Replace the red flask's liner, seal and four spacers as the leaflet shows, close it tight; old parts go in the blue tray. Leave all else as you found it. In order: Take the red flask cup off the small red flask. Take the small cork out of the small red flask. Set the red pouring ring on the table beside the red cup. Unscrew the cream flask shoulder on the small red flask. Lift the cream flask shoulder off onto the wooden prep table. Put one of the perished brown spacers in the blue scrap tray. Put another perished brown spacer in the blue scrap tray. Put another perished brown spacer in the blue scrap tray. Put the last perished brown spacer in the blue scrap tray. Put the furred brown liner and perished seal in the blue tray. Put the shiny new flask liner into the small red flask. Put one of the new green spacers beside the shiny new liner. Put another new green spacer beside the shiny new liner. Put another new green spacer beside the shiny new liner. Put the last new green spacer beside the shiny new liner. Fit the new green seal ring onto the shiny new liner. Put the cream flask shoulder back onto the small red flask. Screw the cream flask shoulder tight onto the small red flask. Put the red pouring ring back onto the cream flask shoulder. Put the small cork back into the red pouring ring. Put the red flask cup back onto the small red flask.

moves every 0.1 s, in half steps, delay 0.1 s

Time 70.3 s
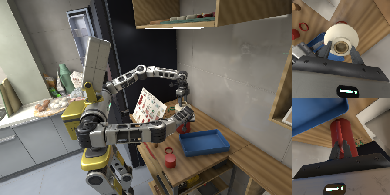C527 R550668467506579561400500510013e499610381 L551643488500600500561500579058e483580508

hold
L500500500500500500515
hold
hold
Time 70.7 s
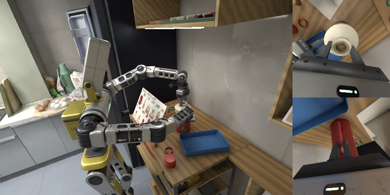C527 R550668467506579561400500510013e499610381 L551643488500600500559501580073e483580508

L500500500
L500500500502506499500
L500500500500532500500
L500500500500562500500
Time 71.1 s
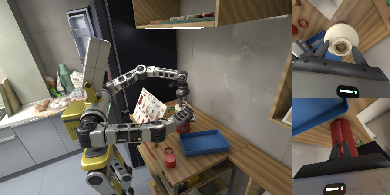C527 R550668467506579561400500510013e499610381 L551643488500600500564500577073e483580508

L500500500500586500500
L500500500500600500500
L500500500500604500500
L500500500500606500500
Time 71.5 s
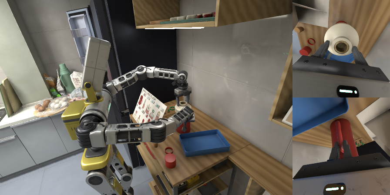C527 R550668467506579561400500510013e499610381 L551643488500600500598500521073e483582509

L500500500500606500500
L500500500500606500500
L500500500500606500500
L500500500500606500500
